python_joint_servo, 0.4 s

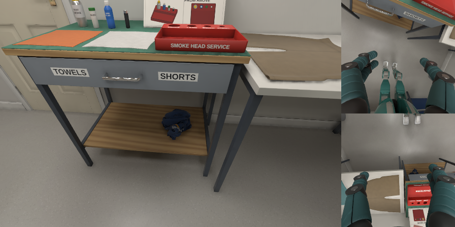R joints 107 72 -64 93 -70 109 139, 452 -261 1178, 0 0 -100, 0 100 0, 126, tips 0 -75 146, 12 74 147, -12 74 147. L joints 91 61 -59 101 -88 88 -18, 506 152 1060, 20 -15 -97, 19 -96 19, 93, tips 0 58 146, 12 -52 147, -12 -52 147. Torso joints 478. Base. Head 6 40. Camera 193 9 1040, 76 8 -64, 10 -99 0
right.servo_j([1.865, 1.263, -1.121, 1.616, -1.225, 1.907, 2.425])
right.gripper.move(0.126)
right.move_thumb(0.000, -0.075, 0.146)
right.move_index(0.012, 0.074, 0.147)
right.move_middle(-0.012, 0.074, 0.147)
left.servo_j([1.586, 1.070, -1.034, 1.763, -1.530, 1.529, -0.308])
left.gripper.move(0.093)
left.move_thumb(0.000, 0.058, 0.146)
left.move_index(0.012, -0.052, 0.147)
left.move_middle(-0.012, -0.052, 0.147)
torso.move(0.478)
base.move(0.000, 0.000, 0.000)
head.move(0.101, 0.701)

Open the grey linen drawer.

left.servo_j([1.411, 1.170, -1.015, 1.901, -1.712, 1.272, -0.122])
left.gripper.move(0.066)
left.move_thumb(0.000, 0.046, 0.146)
left.move_index(0.012, -0.035, 0.147)
left.move_middle(-0.012, -0.035, 0.147)
